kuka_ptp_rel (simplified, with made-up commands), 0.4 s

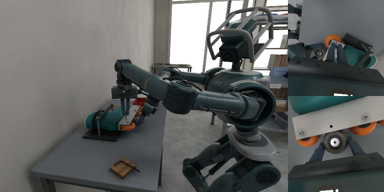R joints 98 -2 -95 86 -111 85 90, 491 99 62, 49 0 -87, -1 -100 0, 67. L joints 105 34 -90 76 -80 101 145, 535 198 150, 0 0 -100, 98 21 0, 9. Torso joints 300. Base. Camera 330 831 438, 18 -94 -30, -98 -18 -1

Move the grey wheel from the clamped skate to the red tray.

R: PTP_REL {A1 1.04, A2 4.59, A3 0.49, A4 13.60, A5 0.16, A6 3.72, A7 7.55}
R: GRIP(57.2)
L: GRIP(0.0)
